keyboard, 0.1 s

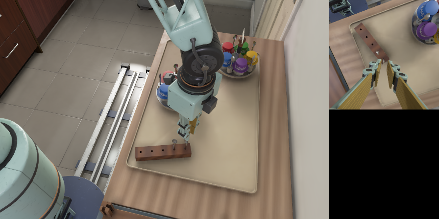R 73 709 424, -1 100 2, 65 -1 76, 19. Camera 1684, 0 81 58, 100 0 0

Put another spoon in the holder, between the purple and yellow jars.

> f2 s1
